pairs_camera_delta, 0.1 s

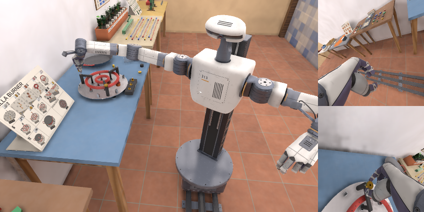R -549 -251 1397, 1 78 62, -66 -46 59, 10, tips 15 29 124, 15 65 125, 6 44 65, -10 43 58, -22 41 52. L 435 204 693, 0 77 63, 83 -35 43, 25, tips 15 -27 124, 24 -67 126, 7 -67 126, -10 -40 66, -21 -40 60. Base. Camera 819, -1 -78 -63

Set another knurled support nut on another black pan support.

R: position x=-5 y=+1 z=+11 rotation rx=+0.4 ry=+1.8 rz=+1.8 grip=-10 thumb thumb_x=+0 thumb_y=+8 thumb_z=-2 index index_x=+1 index_y=-7 index_z=-2 middle middle_x=+0 middle_y=+1 middle_z=+0 ring ring_x=-1 ring_y=+0 ring_z=-1 little little_x=+0 little_y=+1 little_z=-1 | L: position x=+0 y=+0 z=+0 grip=-1 thumb thumb_x=+0 thumb_y=+0 thumb_z=+0 middle middle_x=+0 middle_y=+0 middle_z=+0 ring ring_x=+0 ring_y=+0 ring_z=+0 little little_x=+0 little_y=+0 little_z=-1
